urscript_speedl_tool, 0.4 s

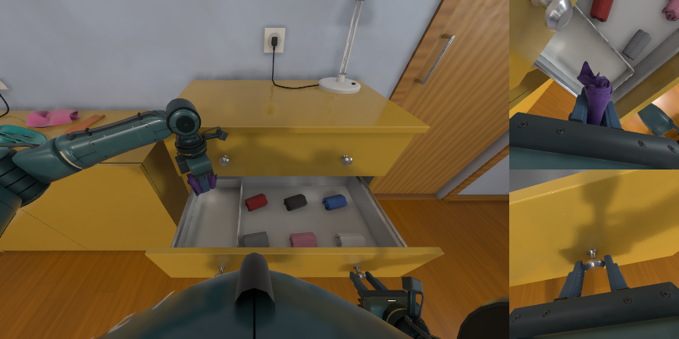R 304 554 142, 1 63 77, 100 -1 0, 34. L -147 369 329, 0 100 0, 51 0 -86, 17. Base. Head 0 43. Camera 628, 0 68 73, 100 0 0

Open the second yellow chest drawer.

speedl(in_tool([-0.015, 0.000, -0.018, 0.00, 0.00, 0.00]), a=5) # right
rq_move(255) # right
speedl(in_tool([0.000, 0.000, 0.000, 0.00, 0.00, 0.00]), a=5) # left
rq_move(221) # left
set_base([0.000, 0.000, 0.000])
set_head([0.00, 0.00])
